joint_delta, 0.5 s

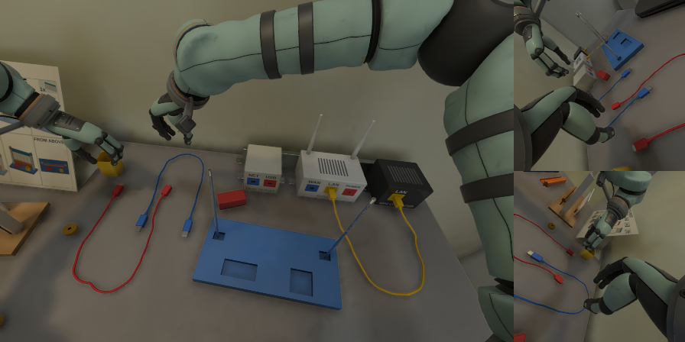R joints 130 46 -103 93 109 -48 34, 591 10 962, 12 -11 -99, 61 79 -1, 30, tips 12 18 105, 18 61 105, 3 61 105. L joints 85 51 -47 65 142 -103 -39, 625 176 898, 8 -2 -100, 18 98 0, 29, tips 13 -19 104, 18 -61 105, 3 -61 106. Torso joints 142. Base. Camera 218 -26 1249, 63 -25 -73, -29 -96 8

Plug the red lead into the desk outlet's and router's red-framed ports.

R393373505392406581454499t500500500i500500500m500500500 L495437500354520412365501t500501500i500500500m500500500
